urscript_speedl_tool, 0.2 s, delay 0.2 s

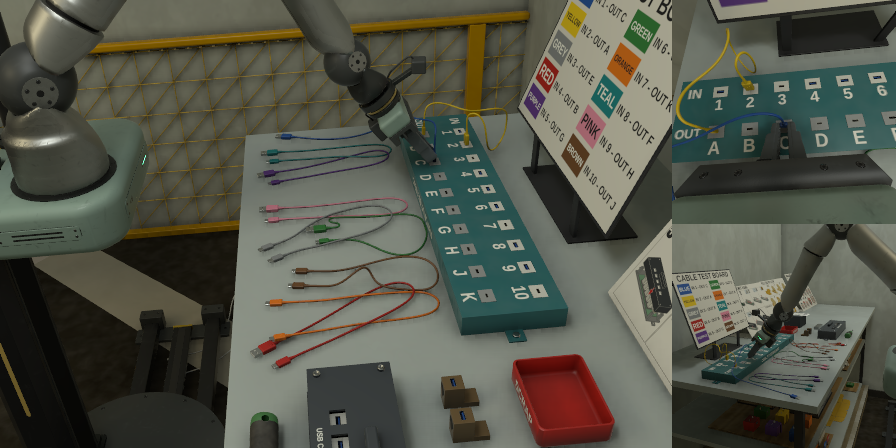R 130 604 1125, 60 80 5, 7 0 -100, 10. Camera 656, -3 55 83, 100 5 0

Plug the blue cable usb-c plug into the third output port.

speedl(in_tool([-0.001, 0.002, 0.003, 0.00, -0.01, 0.00]), a=5)
rq_move(254)
